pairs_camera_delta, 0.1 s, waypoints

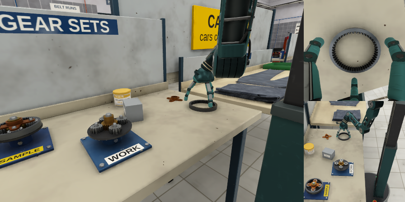R 260 -9 807, 5 95 31, 92 7 -38, 148, tips 0 -84 153, 73 42 153, -73 42 153. Base. Camera 295, -5 -95 -31

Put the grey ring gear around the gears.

position x=+0 y=+8 z=+2 thumb thumb_x=+0 thumb_y=+2 thumb_z=+1 index index_x=-2 index_y=-1 index_z=+1 middle middle_x=+2 middle_y=-1 middle_z=+1 | base forward=+0 left=+0 turn_left=+0.0
